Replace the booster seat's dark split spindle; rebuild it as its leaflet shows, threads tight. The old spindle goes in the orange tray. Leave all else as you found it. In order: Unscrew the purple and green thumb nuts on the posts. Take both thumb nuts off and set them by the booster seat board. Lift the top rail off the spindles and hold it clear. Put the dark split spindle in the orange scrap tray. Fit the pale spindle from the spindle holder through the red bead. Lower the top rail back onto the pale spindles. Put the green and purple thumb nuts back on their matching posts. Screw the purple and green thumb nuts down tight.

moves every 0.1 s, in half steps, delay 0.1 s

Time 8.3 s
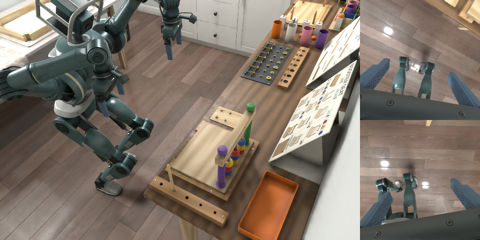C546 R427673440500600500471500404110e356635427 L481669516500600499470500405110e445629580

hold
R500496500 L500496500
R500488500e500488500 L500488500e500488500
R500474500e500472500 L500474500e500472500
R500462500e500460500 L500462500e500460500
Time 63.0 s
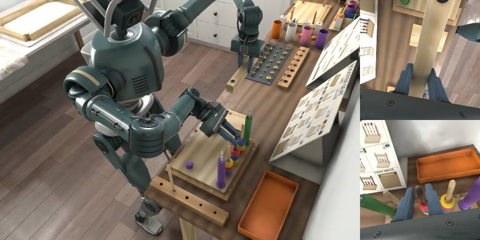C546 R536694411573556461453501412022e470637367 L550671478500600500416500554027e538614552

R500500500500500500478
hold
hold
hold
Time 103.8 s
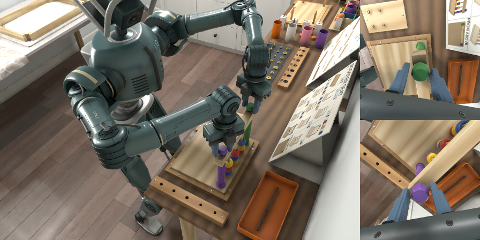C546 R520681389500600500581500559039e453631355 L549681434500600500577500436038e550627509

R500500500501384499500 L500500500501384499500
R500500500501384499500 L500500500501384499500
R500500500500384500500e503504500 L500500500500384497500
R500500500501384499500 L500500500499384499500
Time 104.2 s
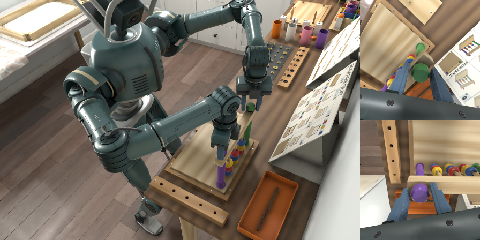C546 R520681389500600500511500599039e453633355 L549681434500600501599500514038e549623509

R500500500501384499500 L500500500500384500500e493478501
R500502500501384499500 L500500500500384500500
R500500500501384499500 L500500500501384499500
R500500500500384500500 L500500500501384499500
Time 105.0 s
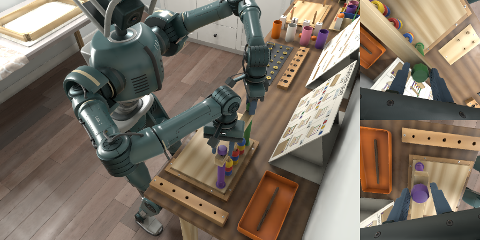C546 R520681389500600500400500501039e453637355 L549681434500600500476500597038e546615508

R500500500500384500500 L500500500500384500500
R500500500500384500500 L500500500501384499500
R500500500501400499479 L501498501501400499480
R500500500501476499500 L500500500500478500500
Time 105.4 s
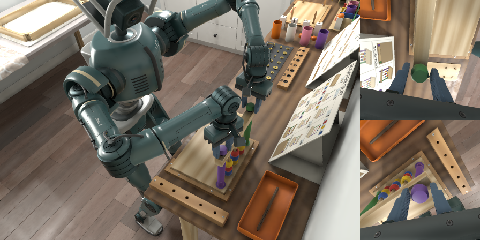C546 R520681389500600500432500427038e454639355 L549681434500600500412500548038e544611507

R500500500500562500500 L500500500499562501500
R500500500499608501500 L500500500499606501500
R500500500499616501500e499486501 L499500499500616500500
R500500500499616501500 L499500499500616500500
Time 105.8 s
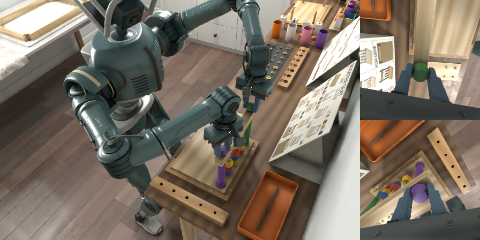C546 R520681389501600500408501460029e453638354 L549681434500600500439500579029e546614508

R500500500499616501500 L499500499500616503500
R500500500500616503500 L499500499500616503500e508518503
R500500500500616503500 L497500500500616503500
R500500500500616503500 L497500500499616501500
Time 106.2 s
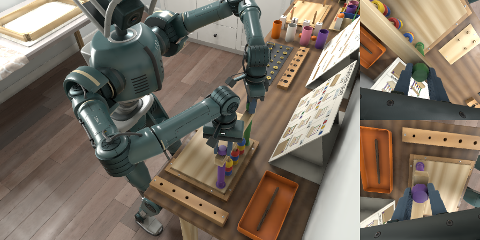C546 R520681389501600500409501541029e453636355 L549681434500600500518500598029e548619509

R500500500500616503500 L497500500500616503500
R500500500500616503500e500486503 L499500499500618503500
R500500500500616503500 L499500499500618503500e506516500
R500500500500616503500 L497500500499616501500
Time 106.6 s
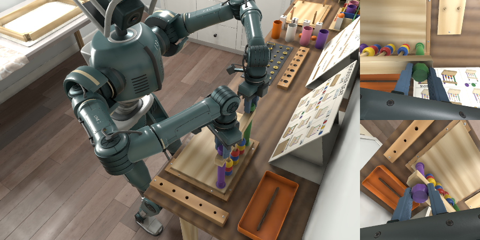C546 R520681389501600500469501595029e453633355 L549681434500600500585500552029e549623509

R500500500501616501500 L497500500499616501500
R500500500500616500500 L499500499500616503500
R500500500500616500500 L499500499500616503500e503512500
R500500500500616500500 L497500500500616503500
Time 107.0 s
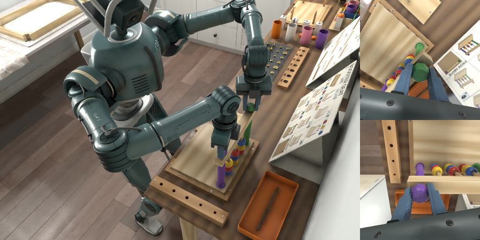C546 R520681389500600500550500587029e452632355 L549681434501600500596499472029e550626509

R500500500500616500500e497482503 L497500500500616503500
R500500500499616501500 L499500499501616504500
R500500500499616501500 L499500499501616504500
R500500500500616503500 L497500500500616503500
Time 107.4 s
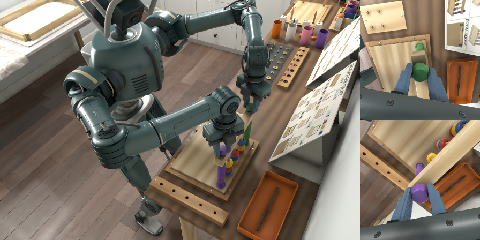C546 R520681389501600500598500521029e452629356 L549681434501600500544500410029e551629509

R500500500500616503500 L499500499500616503500e503512500
R500500500500616503500 L499500499501616501500
R500500500500610503500 L499500499501608501500
R500500500500570503500 L499500499501570501500
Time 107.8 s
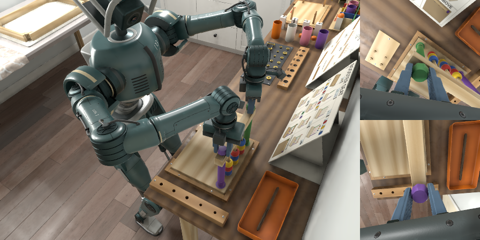C546 R520681389501600500581499442029e452627356 L549681435501600500464500407029e552632509

R500500500501528501500 L499500499501528501500
hold
hold
R500500500501452501510 L499500499500454500510
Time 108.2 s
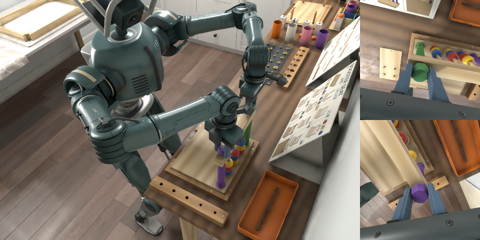C546 R520681389500600500567499426029e452626356 L549681435500600500444500417029e552632509

R500500500501406501509 L499500499500406500500e497486500
R500500500501386501500 L499500499500384500500
R500500500501384499500 L500500500501384499500
R500500500501384499500 L501502501501384499500
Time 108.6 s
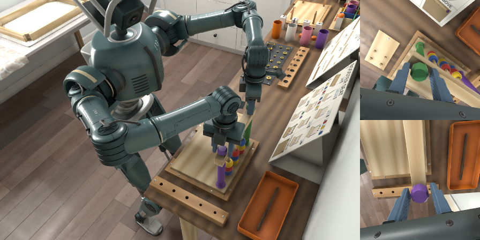C546 R520681389500600500598500480038e452629356 L549681434500600500504500400039e551630509

R499500499501384499500e499508499 L501502501500384500500e497486500
R500500500500384500500 L500500500500384500500
R500500500500384500500 L500498500500384500500
R500500500501384499500 L500500500501384499500
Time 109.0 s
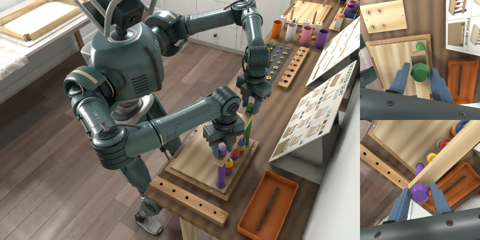C546 R520681389500600500581500559038e453631355 L549681434500600500577500436039e550627509

R500500500501384499500 L501500501501384499500e494480500
R500500500501384499500 L500500500500384500500
R500500500501384499500 L500498500499384499500
R500502500501384499500 L500500500501384499500
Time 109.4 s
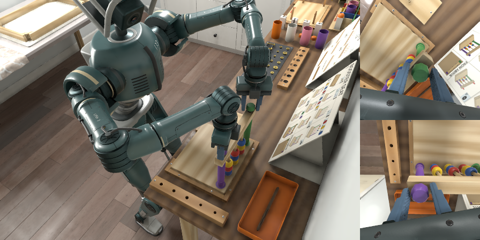C546 R520681389500600500510500599038e453634355 L549681434499600500599501514039e549624509

R500500500500384497500 L500500500501384499500
R500500500500384500500e500502500 L500500500501384499500e492478497
R500500500500384500500 L500500500500384500500
R500500500500384500500 L500500500500384500500
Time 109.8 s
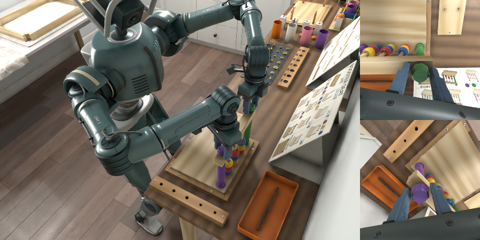C546 R520681389500600500433500574038e453635355 L549681434500600500556500583039e548620509

R500502500501384499500 L500500500501384499500
R500500500501384499500 L500500500501384499500
R500500500501386499500 L500500500500384497500
R500500500500384500500 L500500500501384499500e487474495
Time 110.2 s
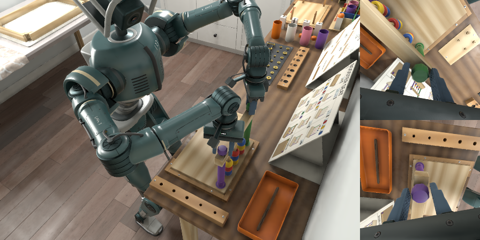C546 R520681389500600500400500500038e453638355 L549681434500600500476500597039e547616509

R500500500500384500500 L500498500500384500500
R500500500501384499500 L500498500500384500500
R500500500501400499480e500500500 L500500500500400500479
R500500500500476500500 L501500501501476499500
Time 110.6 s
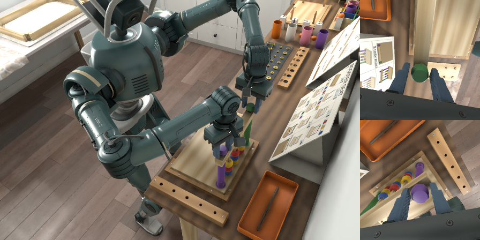C546 R520681389500600500432500427038e454639355 L549681434500600500412500548039e544611508

R500500500499562501500 L500500500500562500500
R500500500499608501500 L500500500499608501500
R500500500499616501500 L500500500499616501500
R500500500499616501500 L500500500500616500500e508518503
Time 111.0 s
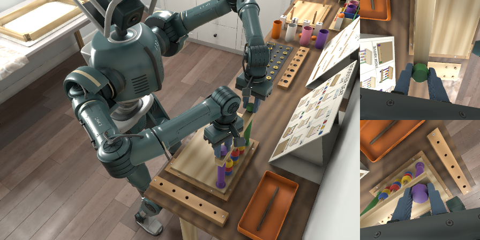C546 R520681389500600500408500460029e453638355 L549681434500600500439500580029e546615509

R500500500499616501500 L500500500500616500500
R500500500499616501500e499486501 L500500500499616501500
R500500500500616503500 L500500500500616503500
R500500500500616503500 L499500499500616503500
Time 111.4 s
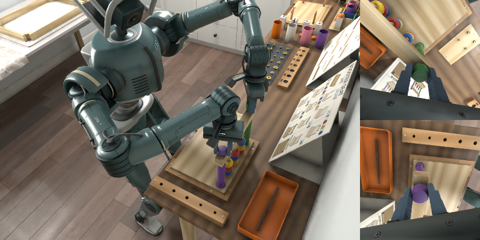C546 R520681389501600500409501541029e453636355 L549681434500600500518500598029e548619509

R500500500500616503500 L499500499499616501500
R500500500500616503500 L499500499499616501500e506514503
R500500500501616501500 L499500499499616501500
R500500500500616500500 L499500499499616501500
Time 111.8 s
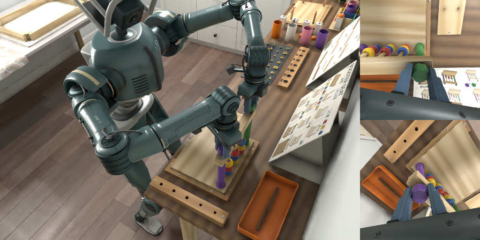C546 R520681389500600500469500595029e453634355 L549681435500600500585500553029e549623509

R500500500500616500500 L499500499500616503500
R500500500500616500500e500486503 L499500499500616503500
R500500500499616501500 L499500499500616503500
R500500500499616501500 L499500499500616503500e503510500
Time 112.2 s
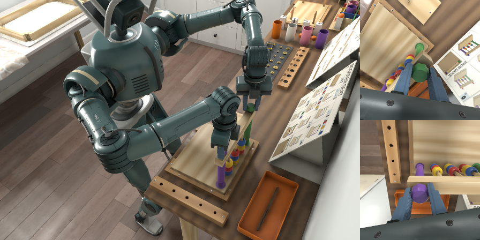C546 R520681389500600500550500587029e452632355 L549681435501600500596499473029e550627509

R500500500500616503500 L499500499500616503500
R500500500500616503500 L497500500501616504500
R500500500499616501500 L497500500501618504500
R500500500499616501500e498482504 L497500500501618504500
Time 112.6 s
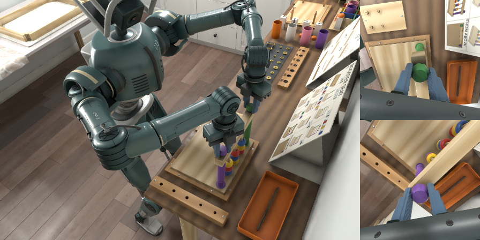C546 R520681389500600500598499521029e452630355 L549681435501600500544499410029e551629509

R500500500500616503500 L497500500500616503500
R500500500500616503500 L497500500501616501500e501508499
R500498500500610503500 L499500499501608501500
R500498500500570503500 L497500500501570501500
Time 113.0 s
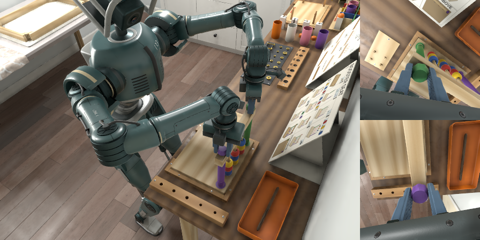C546 R520682389501600500581499442029e452627356 L549681434501600499463500407029e552632509

R500498500501528501500 L497500500501528501500
hold
hold
R500498500501452501510 L497500500501454501510
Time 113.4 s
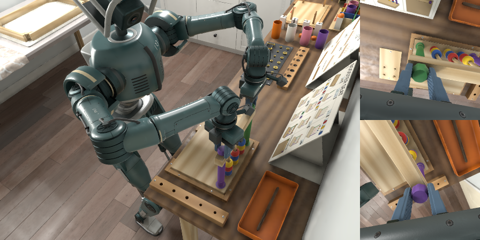C546 R520682389500600500567500426029e452627356 L549681434500600499444500417029e552632509

R500498500501406501509 L497500500501406501509
R500502500501386499500 L497500500501384499500e496484498
R499502499501386499500 L500500500501382499500
R497500500500384500500e500508497 L500500500500384500500
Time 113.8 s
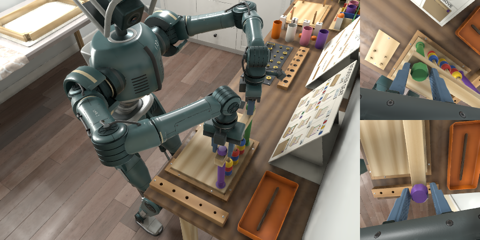C546 R520681389501600500598499480038e452630356 L549681434501600500504500400038e551630509

R500500500500384500500 L501502501500384500500
R501500501501384499500 L501500501501384499500
R500502500501384499500 L500500500501384499500
R499500499500384500500 L500500500500384500500e494482500
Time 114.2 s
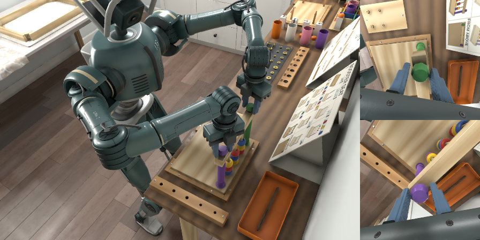C546 R520681389500600500581500559038e452632355 L549681434500600501577500436038e551628509

R500500500500384500500 L500500500500384500500
R500500500501384499500e503506500 L500498500500384497500
R500500500501384499500 L500500500501384499500
R500500500501384499500 L500500500500384500500
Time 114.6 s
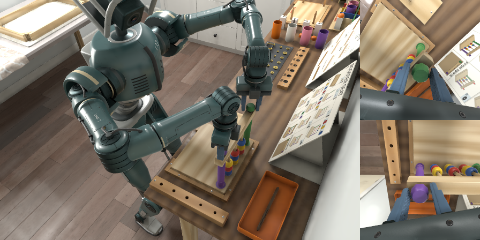C546 R520681389500600500511500599038e453633355 L549681434500600500599500514038e550624509

R500500500500384500500 L500500500500384500500
R500500500501384499500 L500500500501384499500e492478497
R500500500501384499500 L500500500501384499500
R500500500501384499500 L500500500500384497500
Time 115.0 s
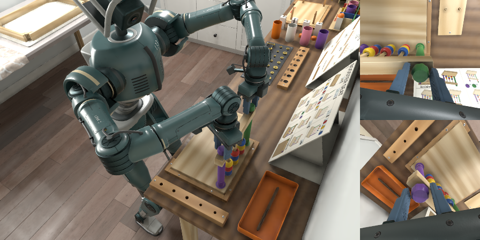C546 R520681389500600500433500574038e453636355 L549681434499600500556500583038e548620509

R500500500500384500500e500500500 L500500500500384497500
R500502500500384500500 L501500501500384500500
R500500500501384499500 L500498500500384500500
R500500500501384499500 L500500500500384500500
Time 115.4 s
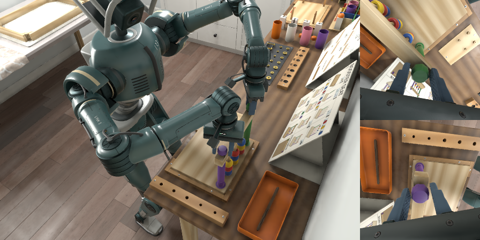C546 R520681389500600500400500500038e453637355 L549681434500600500476500597038e547616509

R500500500501384499500 L500500500501386499500e486474494
R500500500500384500500 L500500500501384499500
R500500500500400500480 L501498499500400500480
R500500500500476500500 L500500500500476500500
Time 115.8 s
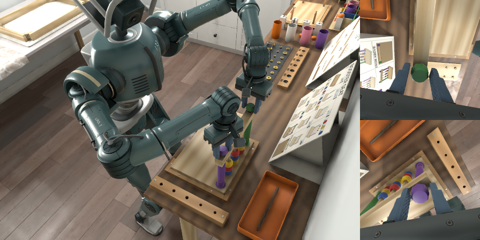C546 R520681389500600500432500427037e454639355 L549681434500600500412500548038e544612508

R500500500500562500500 L500500500500562500500
R500500500499608501500e497488500 L500500500500608500500
R500500500499616501500 L500500500499616501500
R500500500499616501500 L500500500499616501500
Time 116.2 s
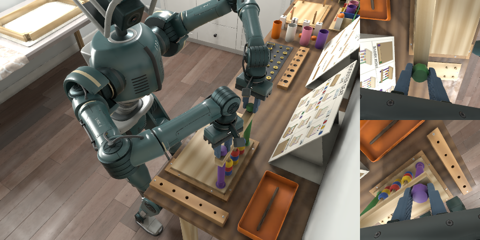C546 R520681389500600500408500460029e453637355 L549681434500600500439500580029e546615508

R500500500499616501500 L500500500499616501500
R500500500499616501500 L500500500499616501500
R500500500499618501500 L500502500499616501500e506514500
R500500500500618503500 L500502500499618501500
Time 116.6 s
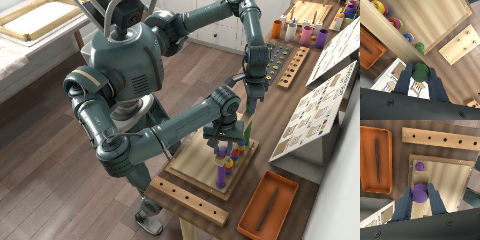C546 R520681389501600500409501541029e453636355 L549681434500600500518500598029e548620509

R500500500501618501500e499486501 L499502499499618501500
R500500500500618500500 L499502499500618503500
R500500500499620501500 L499502499500618503500
R500500500499620501500 L499502499499618501500
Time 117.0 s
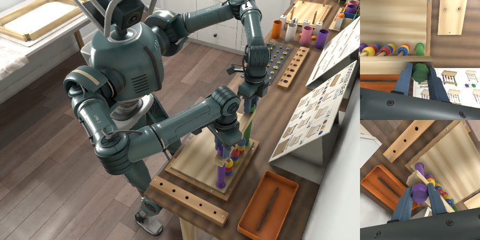C546 R520681389500600500468500595029e453634355 L549681435500600500584500554029e549623509

R500500500499620501500 L499500499499620501500
R500500500500620500500 L497502500499620501500
R500500500500620500500e497486503 L499502499499620501500e503510500
R500500500500620500500 L499502501500620503500
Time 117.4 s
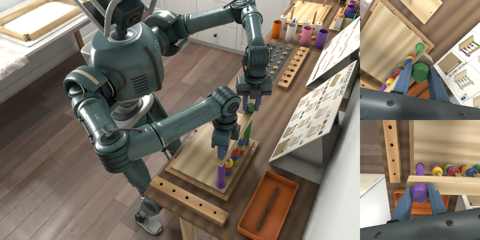C546 R520681389500600500549500587029e452632355 L549681434500600500596500474029e550627509

R500500500500618500500 L499500501501620501500
R500500500500620500500 L497500500500620500500
R500500500500620500500 L497500500499620501500
R500500500499620501500 L500500503500620503500
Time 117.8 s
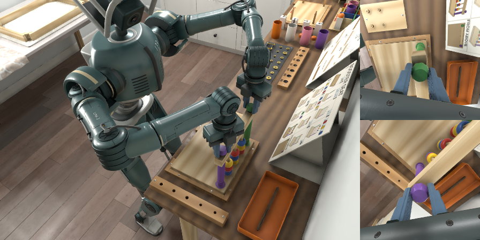C546 R520682389500600500598500522029e452630355 L549681434501600500545499411029e551630509

R501500501500620503500e500482506 L501502501501620501500e503508500
R501500501501620501500 L500502500500620500500
R501500501500612500500 L500502500500612500500
R501500499499572501500 L501500499501572501500
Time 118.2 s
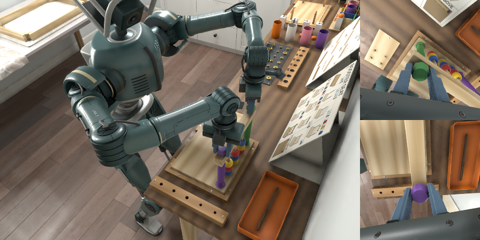C546 R520682389500600500582500443029e452627356 L549681435500600500464500407029e552632509

R501500499499530501500 L500500497501530501500
R501500499500510500500 L499500499500508500500
hold
hold
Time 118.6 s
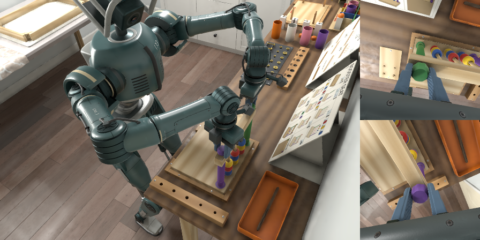C546 R520682389500600500568500426029e452627356 L549681435500600500445500416029e552632509

R501500499500454500510 L500500497500456500510
R501500499500408500509 L500500497500410500509
R500500500501386499500 L500502500501386499500e496482498
R500500500501384499500 L501500501501384499500
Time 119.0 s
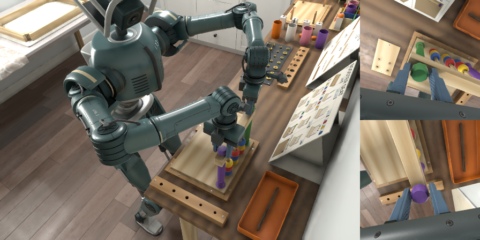C546 R520682389500600500592500460038e452629356 L549681434500600500483500401038e551631509

R499500501500384500500 L500498500499384499500
R500500500500384500500 L500500500499384499500
R500500500500384500500e501508499 L500500500500384500500
R499502499501384499500 L500500500501384499500
